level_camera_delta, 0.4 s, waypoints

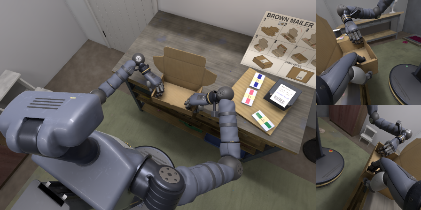R 99 879 372, -14 99 -10, -93 -9 36, 16, tips 19 37 121, 21 68 125, 4 67 125, -13 66 122, -27 67 109. L -117 891 490, -7 88 -48, -89 16 43, 10, tips 17 -44 121, 20 -64 123, 4 -73 124, -12 -68 121, -28 -86 110. Base. Camera 1722, -10 90 42, 99 11 0

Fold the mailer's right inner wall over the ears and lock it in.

R502508501494503515485t501523490i499481493m500492497r501494498l500501500 L499513499494498504490t500490496i500502500m500500500r500500500l500500500 B500500500
